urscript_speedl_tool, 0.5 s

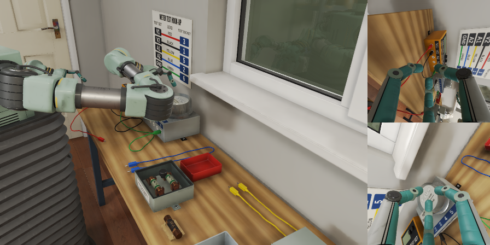R -52 405 1100, 74 57 35, -51 82 -25, 28, tips 0 -22 146, 19 11 147, -19 11 147. L -527 516 1466, 88 42 22, 26 -82 52, 28, tips 0 22 146, 19 -11 146, -19 -11 147. Base. Camera 1397, 0 45 89, 100 0 0

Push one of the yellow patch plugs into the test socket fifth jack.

speedl(in_tool([0.000, 0.000, 0.001, 0.00, 0.00, 0.00]), a=5) # right
rq_move(205) # right
set_thumb([0.000, 0.000, 0.000]) # right
set_index([0.000, 0.000, 0.000]) # right
set_middle([0.000, 0.000, 0.000]) # right
speedl(in_tool([0.000, 0.000, 0.001, 0.00, 0.00, 0.00]), a=5) # left
rq_move(205) # left
set_thumb([0.000, 0.000, 0.000]) # left
set_index([0.000, 0.000, 0.000]) # left
set_middle([0.000, 0.000, 0.000]) # left
set_base([-0.137, -0.243, 0.300])
